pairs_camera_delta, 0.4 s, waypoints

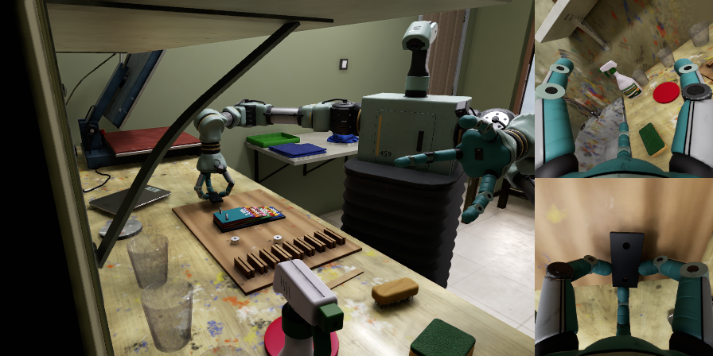R -176 62 1108, 1 96 29, -100 -1 7, 36, tips 0 -26 133, 25 15 132, -21 11 131. L 279 -17 536, -88 24 -41, -45 -13 88, 142, tips 0 82 147, 71 -41 147, -71 -41 147. Base. Camera 445, -1 -95 -32

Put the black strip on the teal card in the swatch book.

R: position x=+56 y=-1 z=-102 rotation rx=-2.2 ry=+3.0 rz=+0.9 grip=-15 thumb thumb_x=+0 thumb_y=+6 thumb_z=-3 index index_x=-7 index_y=-7 index_z=-3 middle middle_x=+6 middle_y=-2 middle_z=-2 | L: position x=+0 y=+0 z=+0 rotation rx=-0.1 ry=+0.0 rz=+0.1 | base forward=+0 left=+0 turn_left=+0.0
